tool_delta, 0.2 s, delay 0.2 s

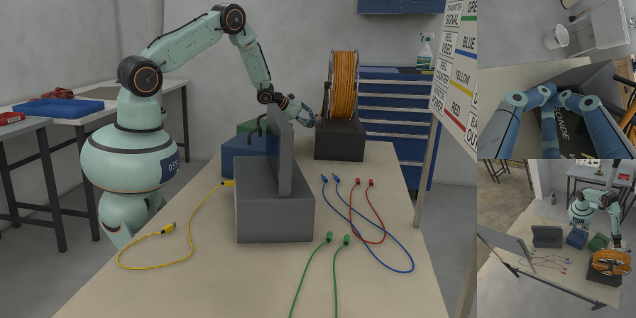R 319 411 1604, 83 53 17, 43 -43 -80, 4, tips 0 -8 147, -7 0 140, -13 -7 146. Base. Camera 493, 0 34 94, 100 0 0

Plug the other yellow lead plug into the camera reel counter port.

R509504523497499502496t500508496i506499504m515506497 B500500500
